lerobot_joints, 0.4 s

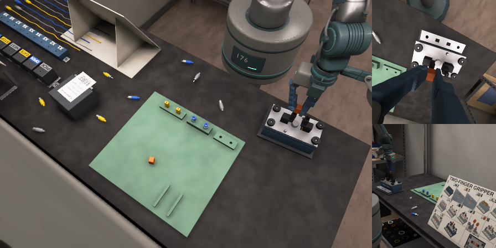R joints -35 18 120 -4 36 33, 424 262 157, 11 3 -99, -9 100 2, 15. Torso joints 220. Base. Camera 948 195 810, -41 -27 -87, -53 85 -1
{"j1.pos": -34.8, "j2.pos": 18.3, "j3.pos": 120.0, "j4.pos": -3.8, "j5.pos": 35.6, "j6.pos": 32.8, "grip.pos": 17, "t1.pos": 219.9, "forward.pos": 0.0, "left.pos": 0.0, "turn_left.pos": 0.0}

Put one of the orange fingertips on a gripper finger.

{"j1.pos": -34.8, "j2.pos": 19.2, "j3.pos": 120.4, "j4.pos": -4.0, "j5.pos": 34.3, "j6.pos": 33.0, "grip.pos": 9, "t1.pos": 219.9, "forward.pos": 0.0, "left.pos": 0.0, "turn_left.pos": 0.0}
